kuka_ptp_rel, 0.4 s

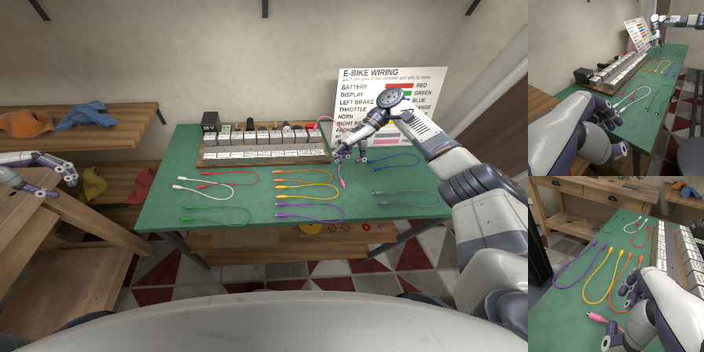R joints 63 46 -54 62 109 -107 -62, 518 -316 80, -44 1 -90, 1 100 0, 25, tips 16 19 107, 16 75 108, 6 44 75, -10 40 66, -22 39 60. L joints 77 95 -80 83 147 -83 -49, 390 478 183, -25 -49 -84, -75 64 -15, 24, tips 15 -28 124, 21 -66 125, 4 -66 125, -12 -67 122, -27 -69 109. Torso joints 675. Base. Camera 125 -4 539, 61 -3 -79, -5 -100 0

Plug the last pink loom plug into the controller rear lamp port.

R: PTP_REL {A1 -2.80, A2 -1.35, A3 -0.38, A4 -2.64, A5 -1.91, A6 2.23, A7 -3.71}
R: GRIP(17.9)
R: SET_thumb({thumb_x 0.1, thumb_y -2.3, thumb_z 0.1})
R: SET_index({index_x 1.8, index_y -5.0, index_z 0.0})
L: PTP_REL {A1 0.01, A2 0.05, A3 0.03, A4 0.14, A5 -0.03, A6 0.06, A7 0.07}
L: GRIP(23.4)
